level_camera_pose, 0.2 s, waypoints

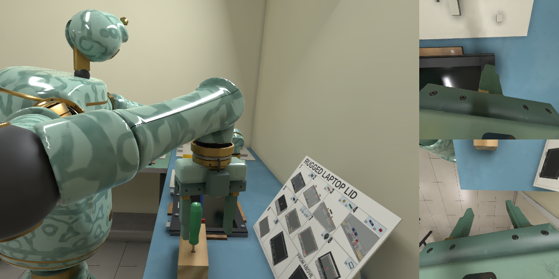R 14 252 442, 1 100 0, 95 -1 32, 66. L 118 448 1136, 0 100 1, 98 0 -18, 0. Base. Camera 488, 2 21 98, 100 -7 0
R503563360501600500595499532066 L529612534500600501598500482000 B500500500

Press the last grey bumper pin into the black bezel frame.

R504563361501600499595500533066 L529609534499600500598501481000 B500499500
